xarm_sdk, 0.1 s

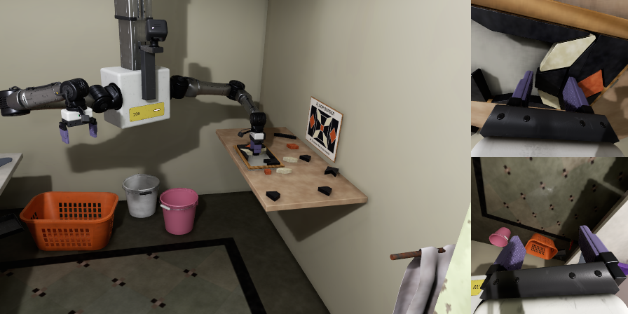R 379 -492 1131, 0 0 -100, 0 -100 0, 94. L 431 473 860, 0 0 -100, -85 52 0, 54. Base. Camera 1683 -1077 1636, -62 68 -39, 72 69 6
right.set_servo_cartesian([378.5, -492.2, 1130.6, 179.9, 0.0, 0.1])
right.set_gripper_position(850)
left.set_servo_cartesian([431.0, 472.7, 860.1, -179.8, 0.2, -121.6])
left.set_gripper_position(489)
base.move(0.0, 0.0, 0.0)

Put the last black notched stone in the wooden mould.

right.set_servo_cartesian([378.5, -492.3, 1130.6, 179.9, 0.0, 0.1])
left.set_servo_cartesian([430.9, 472.7, 860.2, -179.8, 0.2, -121.6])
left.set_gripper_position(534)
base.move(0.1, 0.0, 0.0)
